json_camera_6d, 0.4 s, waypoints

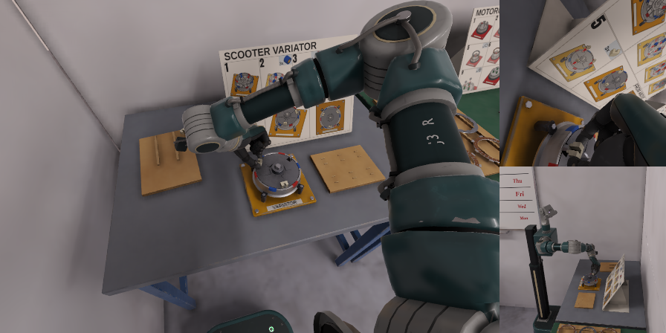R 23 -16 599, 49 65 59, 25 -75 62, 6, tips 15 31 124, 15 61 126, 6 43 71, -10 41 63, -21 40 57. Base. Camera 555, 0 -61 -80
{"arm": {"position": [0.023, -0.016, 0.599], "rotation": [-0.837, 0.151, 0.526, 0.253, -0.745, 0.617], "gripper": 0.006, "thumb": [0.015, 0.031, 0.124], "index": [0.015, 0.061, 0.126], "middle": [0.006, 0.043, 0.071], "ring": [-0.010, 0.041, 0.063], "little": [-0.021, 0.040, 0.057]}, "base": [0.000, 0.000, 0.000]}

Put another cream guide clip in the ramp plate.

{"arm": {"position": [0.022, -0.014, 0.602], "rotation": [-0.837, 0.151, 0.526, 0.253, -0.746, 0.616], "gripper": 0.000, "thumb": [0.016, 0.036, 0.123], "index": [0.016, 0.055, 0.124], "middle": [0.006, 0.043, 0.068], "ring": [-0.010, 0.041, 0.062], "little": [-0.021, 0.040, 0.055]}, "base": [0.000, 0.000, 0.000]}
